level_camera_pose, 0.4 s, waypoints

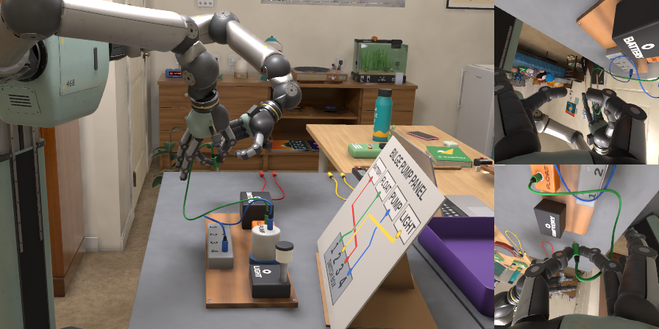R -64 354 1272, 11 90 41, -93 24 -28, 5, tips 0 -13 144, 23 79 145, 0 10 147, -23 78 145. L -34 384 1429, -64 57 -52, 68 10 -72, 26, tips 0 23 128, 23 -102 130, 0 -21 131, -23 -101 131. Base. Camera 551, 1 28 96, 100 -3 0
R484589568511590541407524472005t500500500i500500500m500500500r500500500 L491596607436557448568510428026t500500500i500500500m500500500r500500500 B500500500

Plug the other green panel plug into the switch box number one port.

R486597565516592536402512513000t500530481m500454463 L498606643457582463582519447026r500497498
